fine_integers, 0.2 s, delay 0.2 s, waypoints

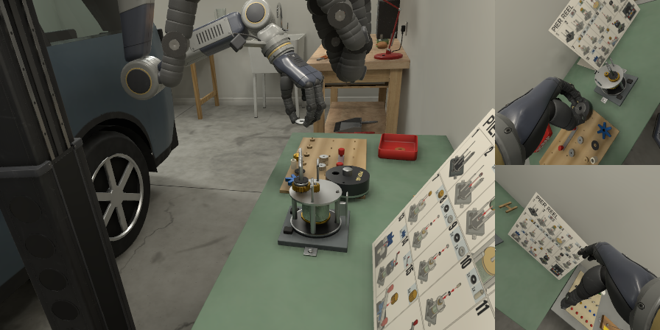R 369 -393 1248, 0 0 -100, 100 0 0, 96, tips 15 -12 123, 21 106 124, 4 106 125, -13 107 122, -28 104 102. L 422 120 1043, 1 -1 -100, -78 62 -2, 21, tips 15 -29 124, 23 -66 125, 6 -65 126, -10 -41 62, -21 -40 55. Base. Camera 387 -644 1288, -11 90 -42, 99 8 -8
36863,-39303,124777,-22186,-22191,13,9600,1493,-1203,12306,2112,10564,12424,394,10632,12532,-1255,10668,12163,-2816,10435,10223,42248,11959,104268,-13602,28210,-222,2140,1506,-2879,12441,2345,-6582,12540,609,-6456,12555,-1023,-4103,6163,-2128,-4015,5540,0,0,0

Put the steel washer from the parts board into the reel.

36852,-39301,124782,-22195,-22200,10,9600,1492,-1201,12307,2112,10562,12425,393,10631,12533,-1256,10666,12164,-2816,10434,10224,41679,2952,106498,-15405,27282,-301,709,1512,-3271,12391,2317,-6376,12495,601,-6167,12456,-997,-4086,6199,-2083,-4013,5526,7,-51,6
